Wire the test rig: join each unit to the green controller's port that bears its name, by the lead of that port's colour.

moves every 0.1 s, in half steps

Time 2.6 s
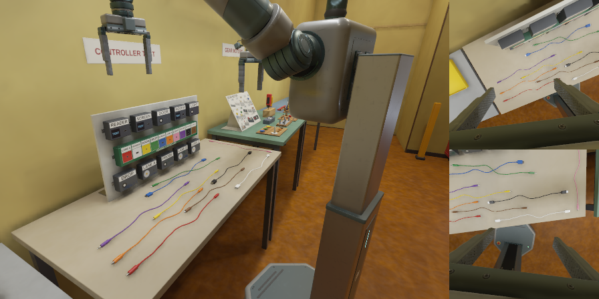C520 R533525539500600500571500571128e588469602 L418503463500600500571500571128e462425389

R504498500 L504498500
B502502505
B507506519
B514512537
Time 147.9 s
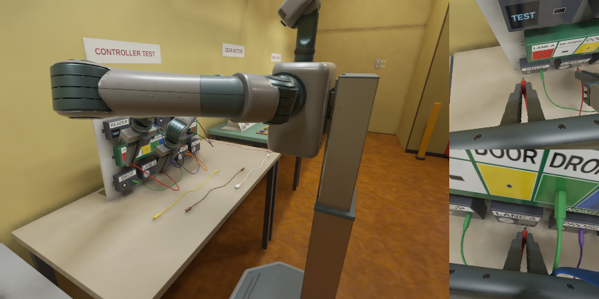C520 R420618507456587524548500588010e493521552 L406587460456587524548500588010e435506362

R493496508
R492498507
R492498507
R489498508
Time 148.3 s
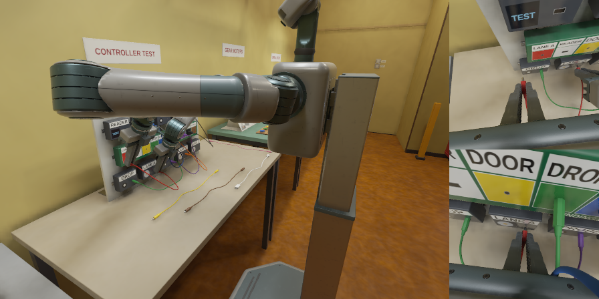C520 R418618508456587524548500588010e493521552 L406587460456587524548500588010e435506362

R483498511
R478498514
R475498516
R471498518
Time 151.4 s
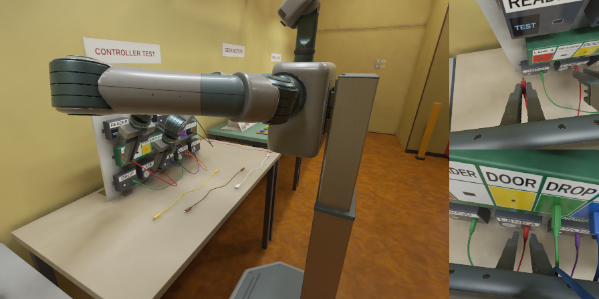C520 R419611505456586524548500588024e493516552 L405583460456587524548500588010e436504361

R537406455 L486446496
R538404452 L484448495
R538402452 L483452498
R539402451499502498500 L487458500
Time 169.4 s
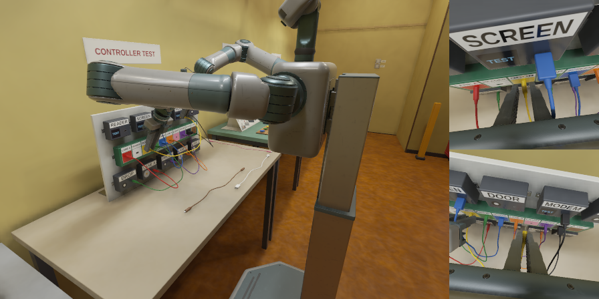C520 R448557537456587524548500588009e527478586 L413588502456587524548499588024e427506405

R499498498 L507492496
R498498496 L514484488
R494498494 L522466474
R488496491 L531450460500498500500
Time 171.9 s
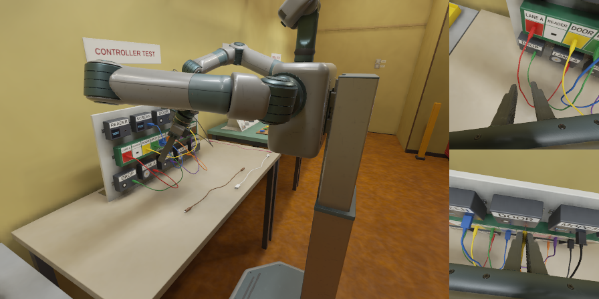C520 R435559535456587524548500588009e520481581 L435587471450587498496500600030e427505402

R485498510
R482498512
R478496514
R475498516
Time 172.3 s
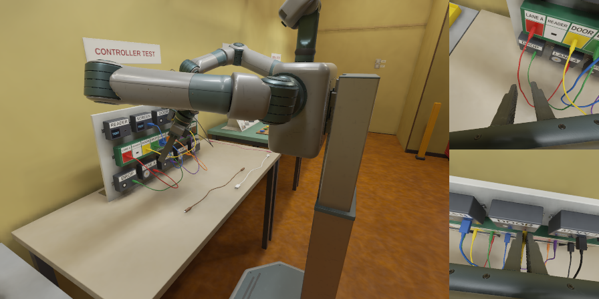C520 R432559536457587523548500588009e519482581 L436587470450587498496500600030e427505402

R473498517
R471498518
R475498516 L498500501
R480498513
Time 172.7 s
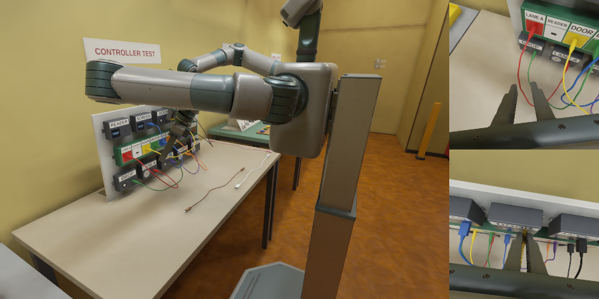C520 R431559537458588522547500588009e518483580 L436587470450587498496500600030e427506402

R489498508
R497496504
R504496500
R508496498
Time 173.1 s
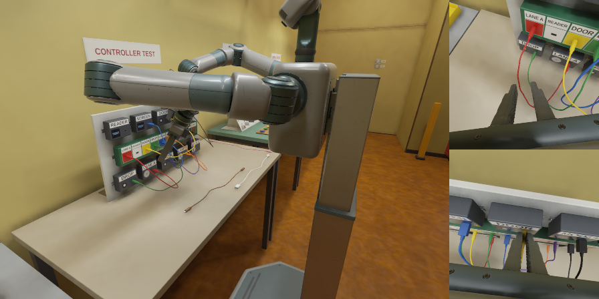C520 R431559537457587523548500588009e519483580 L435587471451587498496500600030e427506402

R510496497
hold
hold
hold
R506496499
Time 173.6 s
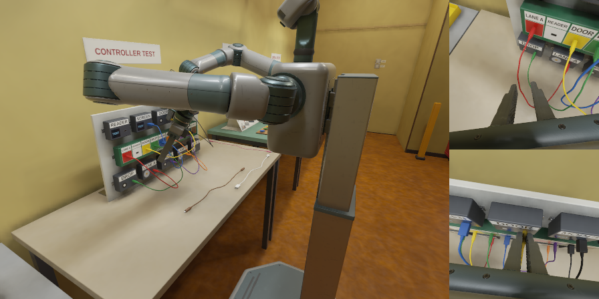C520 R431560537456586524548500588009e519482581 L435587471450587498496500600030e427505402

hold
hold
R506496499
R506496499500500500514
hold
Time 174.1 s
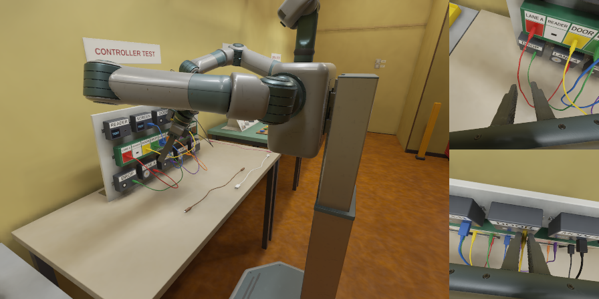C520 R431560537456586524548500588014e519482581 L435587470450587498496500600030e427505402

hold
hold
R504496500 L503500501
R511490496 L505500502500498500500
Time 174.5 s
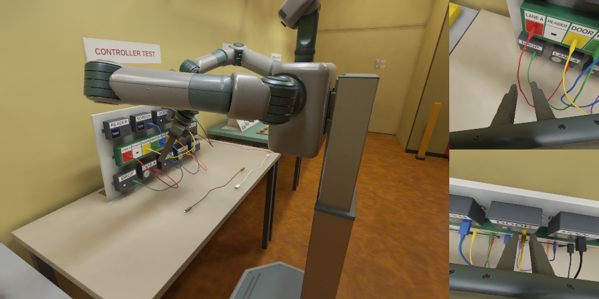C520 R432559537456586524548500588023e519482581 L436587471450587498496500600030e427505402

R525476491500502500500 L513504502500496500500
R544458485500504500500 L524508503500492500500
R567446484502510499500 L537516505500488500500
R593448495500520500500 L551524506500482500500
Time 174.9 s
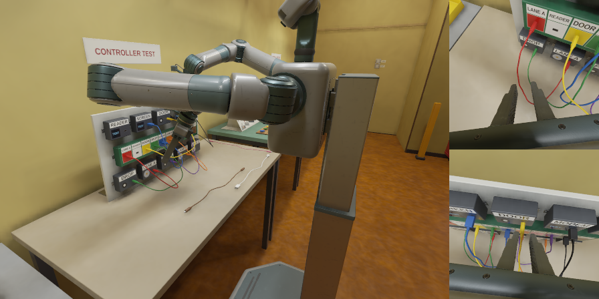C520 R439552534457586526551500586023e522478581 L439589471451587496491500600030e427507406

R611464512499530498500 L561532508500478500500e503528576
R627490536499538498500 L567534509500474500500e508512589
R632516553501542497500e548486533 L567534509498474501500e511502594
R632536567502546499500e546500539 L565532510498476501500e515494594
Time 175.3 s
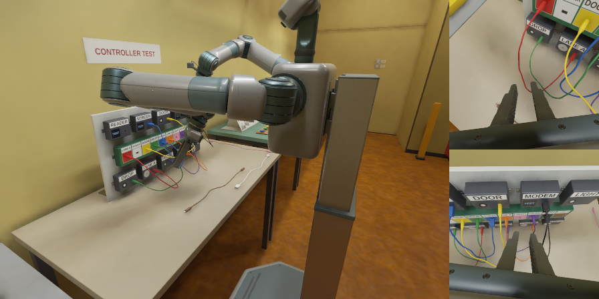C520 R460551540463586534568500573023e530473585 L450595473452587488476500597030e428510420

R628550571502548499500e541514541 L565530510500476500500e516496592
R623562574500550500500e540528544 L564530508500476500500
R619568576499552498500e538536545 L565528510500476500500e521520575
R615574576501552497500 L564528513500478500500e522516577
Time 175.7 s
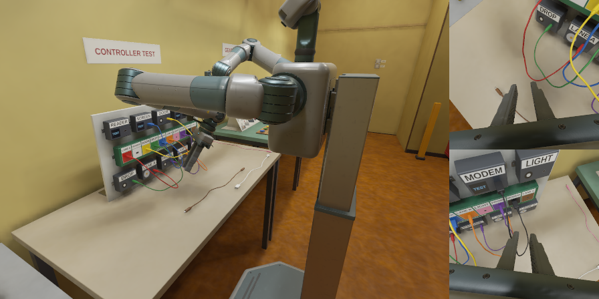C520 R480562553474586543586501551023e537476592 L461600474453587481463500593030e431511435

R614574575501552497500 L563528516500478500500e529510582
R611578574502550499500 L566528516500476500500e529516578
R610580572500550500507 L566528516500476500500
R609580570502550499500 L569528517500476500500
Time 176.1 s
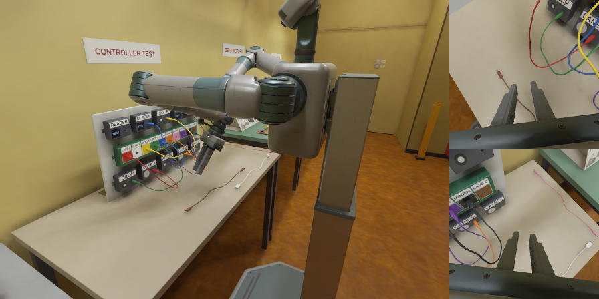C520 R499575566488587549597501523031e545484600 L472605477456586475451500587030e436514449

R610582568501550497500 L570528519502476499500e538518573
R609582566502550499500 L572528522502476499500e542508577
R611582562500550500500 L571528525500476500500e544512572
R613582561500548500500 L573528526500476500500
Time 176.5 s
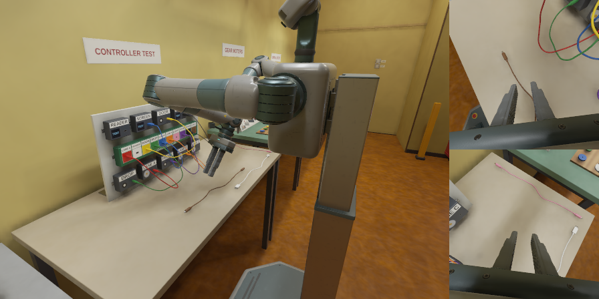C520 R518590577503587550600500494030e555496608 L483610482460586469439500579030e443517462

R614580558500546500500e586560537 L573528526500474500500
R614578554502544499500e589560533 L574526528502474499500
R616576550502540499500e599554530 L575526529502474499500
R621576546502536499500e617574527 L575526529502474499500
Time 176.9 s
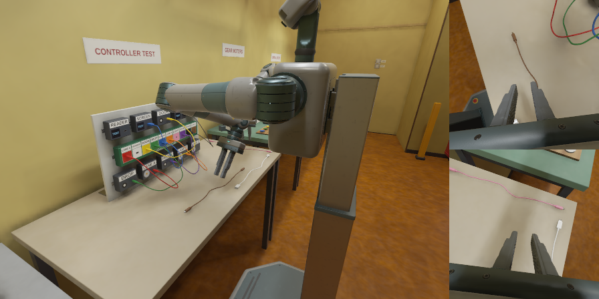C520 R534602586514586548596500472030e571507614 L494615486465586464429500570030e450524472

R624572544500532500500e634574520 L576526531500474500500
R627568540500528500500 L576526531500476500500
R627562536500522500500e650564500 L576526531500476500500
R625556528500516500500e652558490 L574524530502476499500
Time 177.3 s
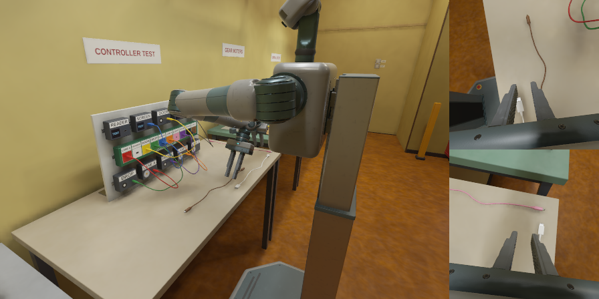C520 R558616594523587544589500454030e594519617 L509620493471586458418500557030e459531480

R614548522502510499500e637546484 L566522525502478499500
R591534516502506499500e609526483 L552516520502484499500
R562522509e576516486 L536512512502490499500
R534510504e545506491 L519506506
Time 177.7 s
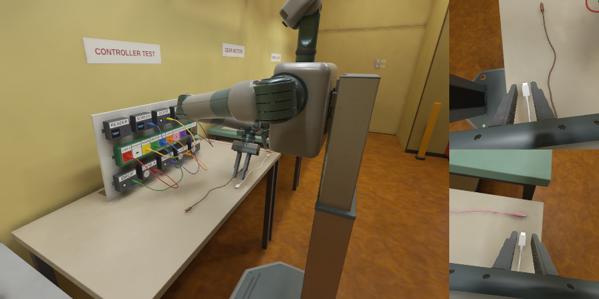C520 R573622597525586544587500451030e614525614 L517623496475586456413500549030e465536485

hold
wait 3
R501498497
hold
L498498496
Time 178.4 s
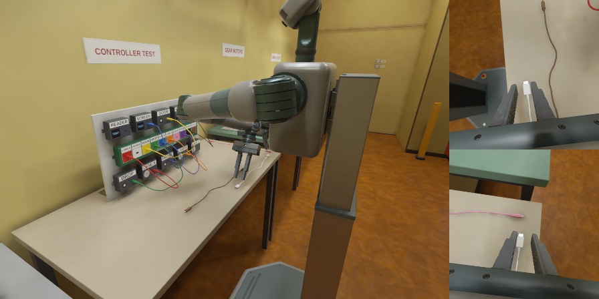C520 R574622597525586544587500451030e617525613 L518623496476587456413500549030e465537485

hold
hold
hold
R498506496 L499506498
R495516496 L498514496500498500500
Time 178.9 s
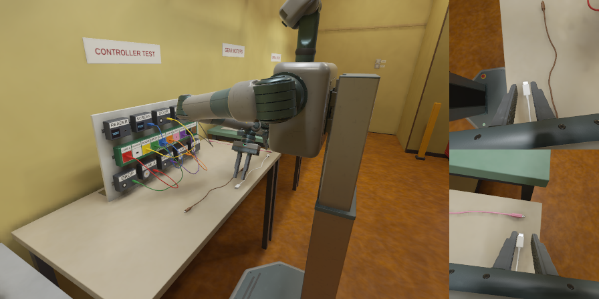C520 R574622597525586544587500451030e616525613 L518623496476587456413500549030e465537485

R493530495501500502500 L496528497
R491540496 L497538499
R491542496499500503500e482524501 L497542499
R494540497e488524500 L499540498
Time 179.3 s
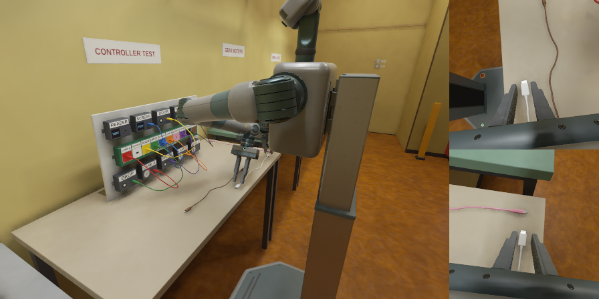C520 R572629597524586544587500451030e612528614 L517629496476586456412500548030e466540484

R498528496 L499528498
R501518497 L501518497
L501508497
hold
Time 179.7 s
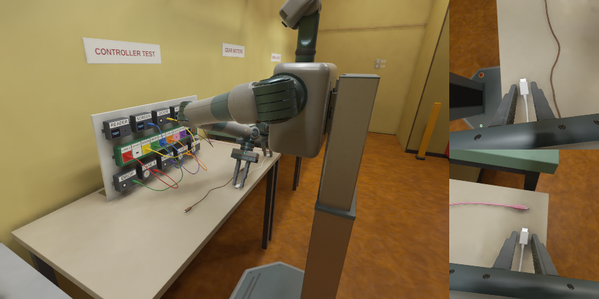C520 R572633597524587543587500451030e611531614 L517633496476587456412500548030e466543484

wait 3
R499498498
R498498496
R497498495
hold
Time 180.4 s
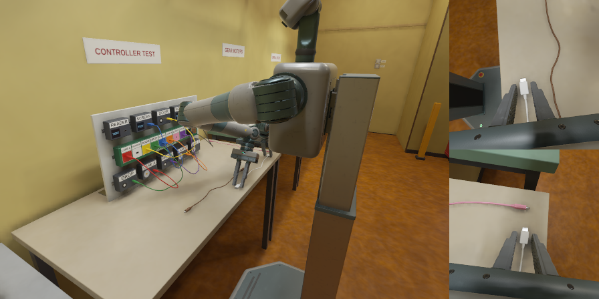C520 R572633597524587544587500451030e611531614 L517633496476587456412500548030e466543484

hold
hold
hold
R501498497500500500470 L501498497500500500471
hold
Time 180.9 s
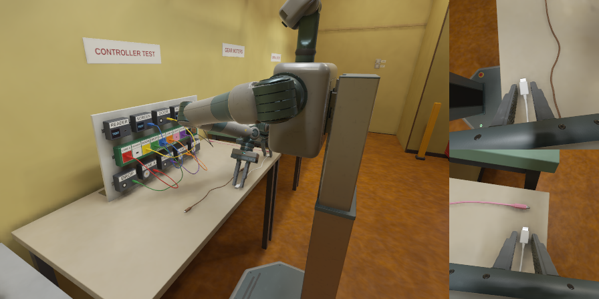C520 R572633596524587543587500451019e611531614 L517633496476587456412500548017e466543484

hold
hold
R499496498
R496488497 L501490497
R493476495 L497480495500502500500
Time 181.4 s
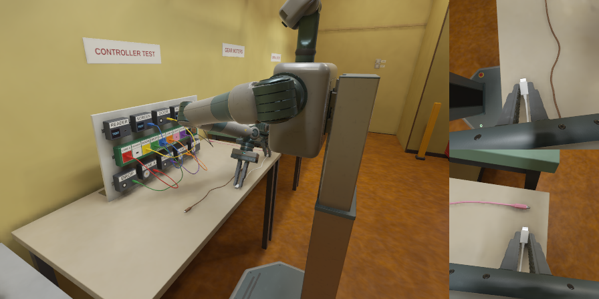C520 R571633596524587543587500451017e611531614 L517633496476587456412500548017e466543484

R473456488500502500500 L485462490500504500500
R452436478 L473446480500508500500
R422418470502502499500 L455432472500514500500
R405410459502500499500 L439424463500520500500
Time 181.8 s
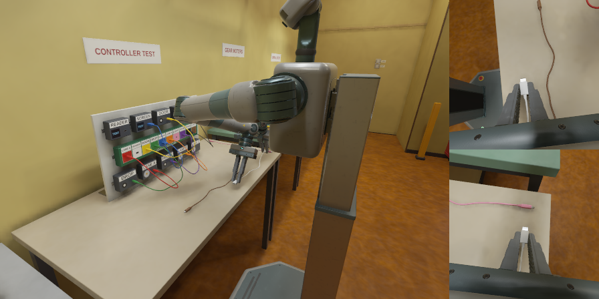C520 R564624594524587543587501450017e605529615 L513625494474587457415500552017e462537482

R391406450502496499500e375478509 L429422457500522500500
R387406443502492499500e363470504 L421422452498524501500
R388406436500488500500e356460495 L417424448498526501500
R391408430500486500500e341426484 L411426446498528501500
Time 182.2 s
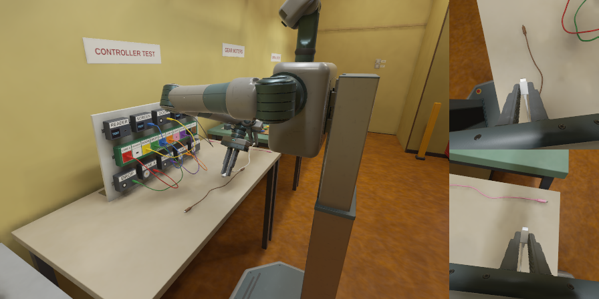C520 R545608585523587544589500454017e583525616 L500612487469587462423500564017e452524474

R393410424500482500500 L408428443498530501500
R394410419500480500500e335386456 L402428442498530501500e450392420
R397414412499476498500e347392445 L400432438500530500500e453388410
R400416409500472500500e355384431 L397434438500532500500
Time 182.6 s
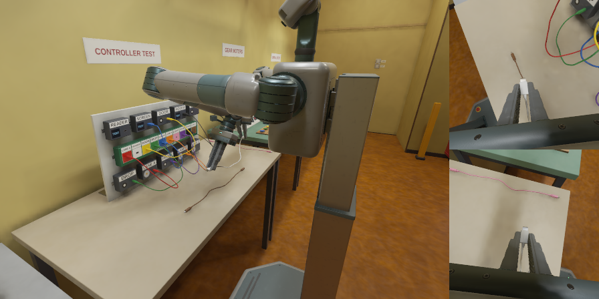C520 R526593572517587547593500465017e555508610 L483600478462587468435500576017e442507460

R405420401500468500500e368396422 L397438438500532500500
R405422397500466500500e377408412 L393440438498534501500
R406428390500462500500e387426409 L392444436499534503500
R408432386500460500500 L390448437499534503500
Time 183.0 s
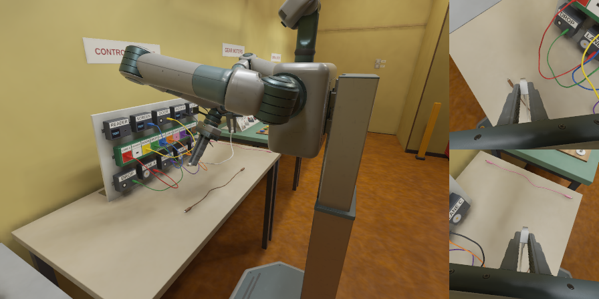C520 R510580556508587549599500484017e533492596 L465590468457587476452500588017e434494438

R410440381500456500500 L391452439501534502500e471466327
R410444378500452500500 L391456439500534500500e480476317
R409450374500450500500 L394460439500536500500
R409456374500448500500 L396464443499536503500
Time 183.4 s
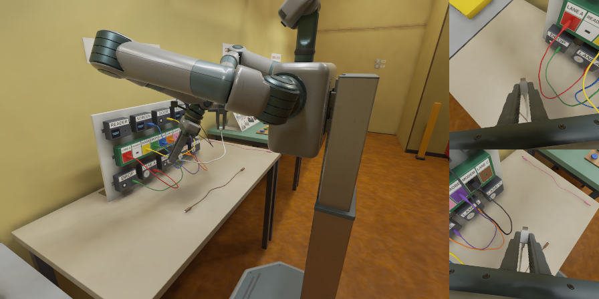C520 R494571536495586550599500511017e516484579 L446583458453587485470500596017e430488408

R406462374498446501500 L400468446499536503500
R404468375498444501500e442486411 L402470451499536503500
R399476378498444501500e448490412 L407470455501536502500
R395482379498444501500e452498417 L411472458501536502500
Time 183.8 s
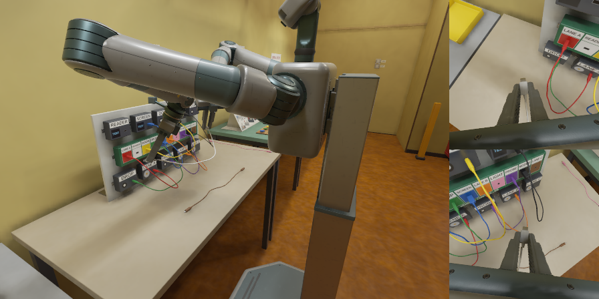C520 R477565514480587546591499541017e505481562 L428578449451587496491500600017e433487379

R388490383498444501500e456508424 L415474462500536500500
R382498389498444501500e460518431 L421476468498536501500
R376508399499446503500e463526436 L427478474499534503500e537526405
R371518411499448503500 L431478478499534503500
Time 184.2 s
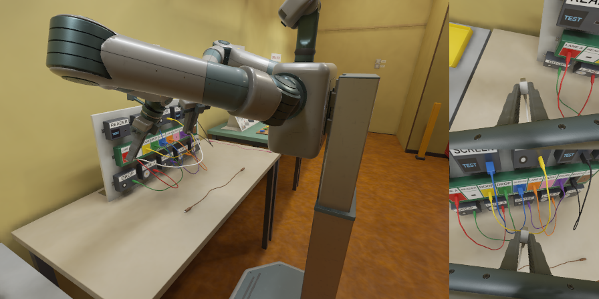C520 R457564495467587537573499568017e498482549 L414575443451587506512500599017e440490359

R366530425499454503500e464558456 L438478482501534502500
R363540441499460503500e465570462 L445476487500534500500
R363554461499466503500 L451478493500532500500
R367564482499474503500 L456478499501530502500
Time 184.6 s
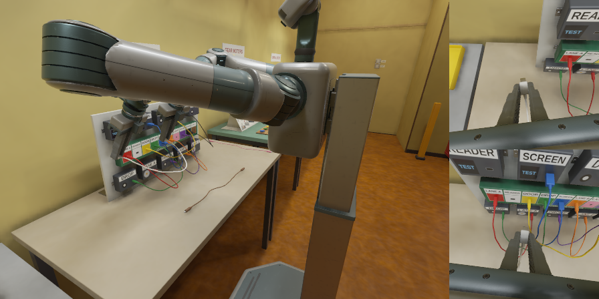C520 R433571483460587528554499584017e492492541 L404571440453587516531500595017e445493348

R381572503499482503500 L463478504501526502500
R400574518 L472480506501522502500
R427566529 L481482506499518503500
R450554530 L487486505498514501500
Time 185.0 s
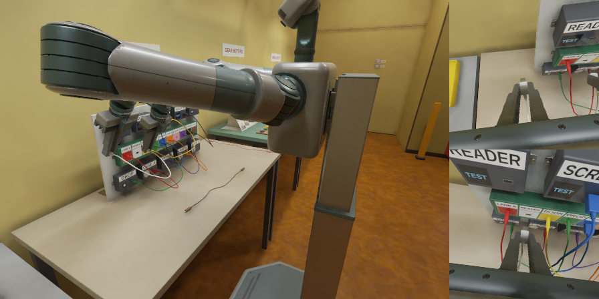C520 R416581483457587524548499588017e489503537 L398569441455587522543500590017e447493345

R470538525 L491490505
R485522518 L497494504500504500500
R494510510 L501496502
hold
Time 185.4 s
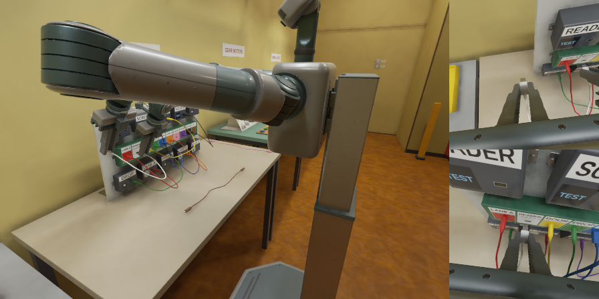C520 R411588487457587524548499588017e488507537 L396567441456587524548500588017e447493345

hold
hold
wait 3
R506498503 L505496504
hold
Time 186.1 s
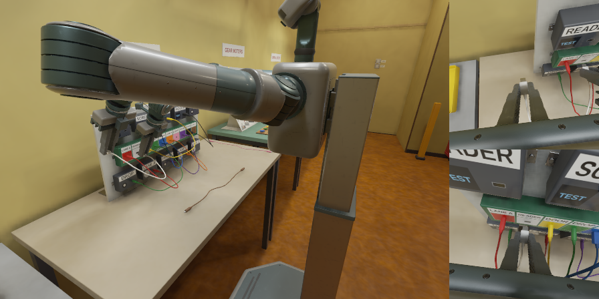C520 R411588487457587524548499588017e488507538 L396567441456587524548500588017e447493345

hold
hold
hold
R501496502
R498494505
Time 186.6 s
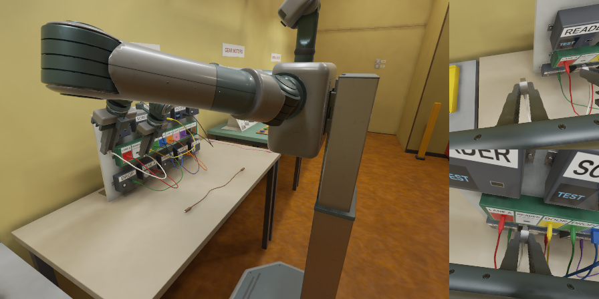C520 R411588488457587524548499588017e488507538 L396567442456587524548500588017e447493345

R495494507499502503500
R493494508
R491494509
R491496509
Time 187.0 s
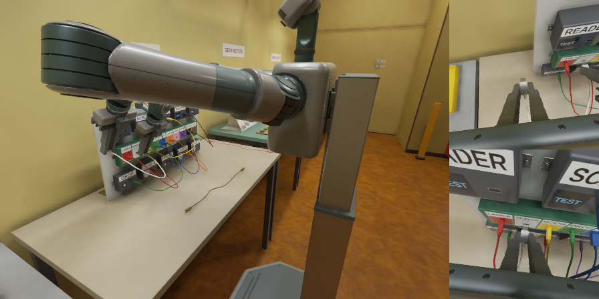C520 R409588489456586524548500587017e489507538 L396567442456587524548500588017e447493345

R489496508
R487498509
R483496511
R480496513
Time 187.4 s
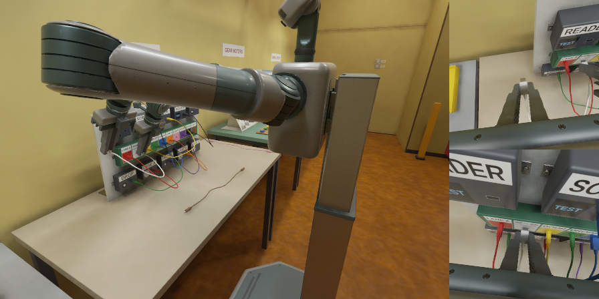C520 R407588490457587524548500588017e488507538 L396567442456587524548500588017e447493345

R477496517
R474498519
hold
hold
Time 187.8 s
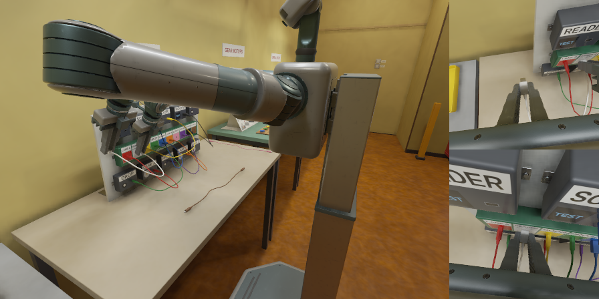C520 R406588490458588523548500588017e488508537 L397567441456586524548500588017e447493345

R491498509
R500498504
R505498502
R509496500
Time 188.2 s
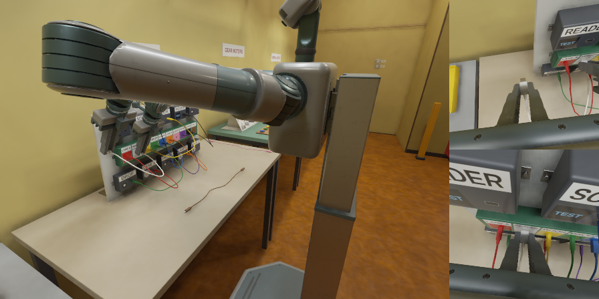C520 R406588490457587524548500588017e488508538 L396567442456587524548500588017e447493345

hold
hold
hold
hold
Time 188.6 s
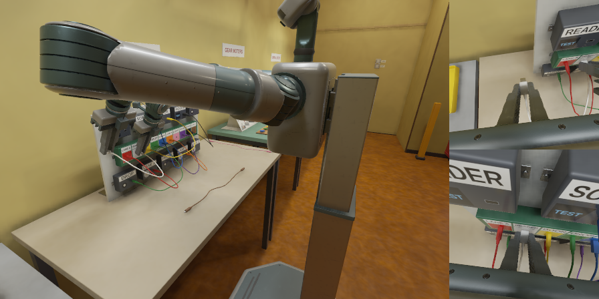C520 R406588490456586524548500588017e488507538 L396567442456587524548500588017e447493345

hold
R504496500
R504496500500500500500
hold
hold
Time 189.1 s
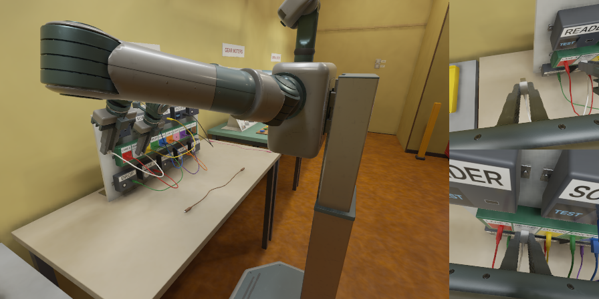C520 R406588490456586524548500588017e489507538 L396567442456587524548500588017e447493345

R503498501
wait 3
R503498501500500500513
hold
hold
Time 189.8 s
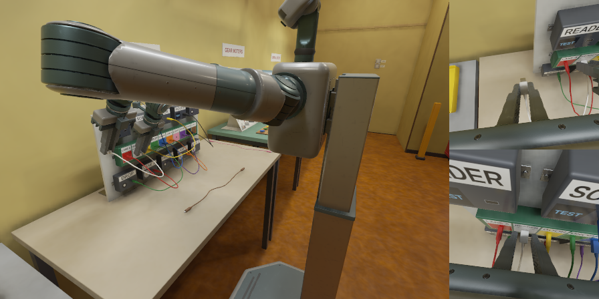C520 R406588490456586524548500588030e488507538 L396567442456587524548500588017e447493345

hold
hold
R510492497
R517484493 L502496499
R527468483 L499494498
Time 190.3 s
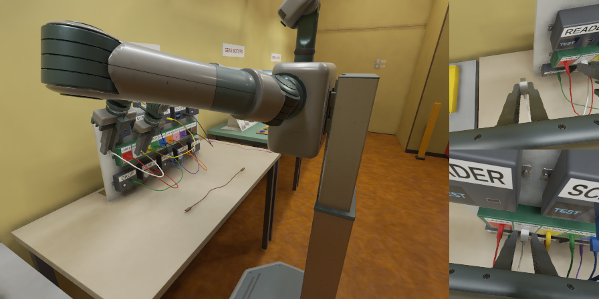C520 R407587490456586524548500588030e489507538 L396567442456587524548500588017e447493345

R537450473 L496494497500502500500
R546432463 L495492498
R554422457 L494492497
R557418455 L495490498
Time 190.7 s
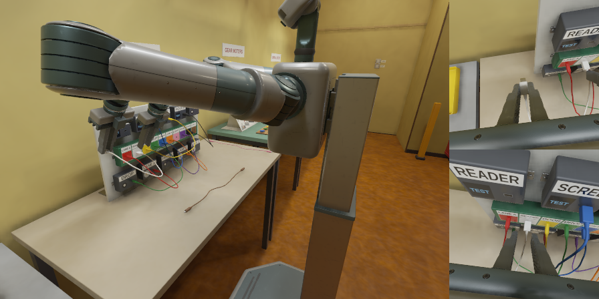C520 R415576483456586524548500588030e489500538 L395567441456587524548500588017e448493344

R559416454 L496492500
R559418454500498500500 L495490503
R558420457499494498500 L496490505
R561432469499486498500 L499490510
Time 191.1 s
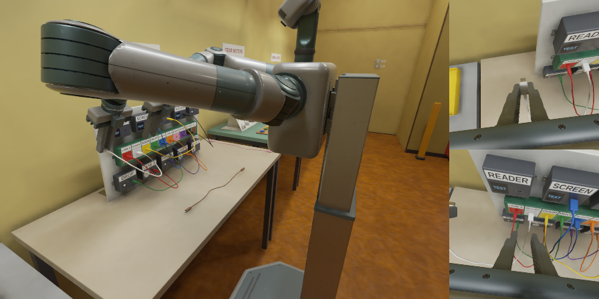C520 R423564476455586523547500588030e491490535 L393566441456587524549500587017e447493345

R567448489500478500500 L504488516
R580472518500482500500 L509486525
R597498547500496500500 L514484534
R608520573499518498500 L519484542
